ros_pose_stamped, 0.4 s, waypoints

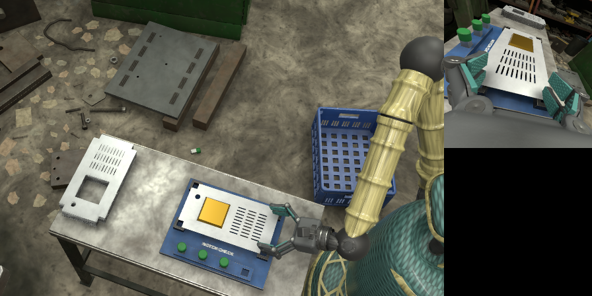R 443 211 669, 88 26 -39, 29 -96 1, 103. Base. Camera 311 658 1927, 26 -40 -88, -81 -58 2
pose: {position: {x: 0.4429, y: 0.2106, z: 0.6693}, orientation: {x: -0.826, y: -0.122, z: -0.545, w: 0.078}}
gripper: {position: 0.1034}
base: {forward: 0.0000, left: 0.0000, turn_left: 0.000}

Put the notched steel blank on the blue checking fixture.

pose: {position: {x: 0.4430, y: 0.2105, z: 0.6692}, orientation: {x: -0.823, y: -0.122, z: -0.549, w: 0.077}}
gripper: {position: 0.1120}
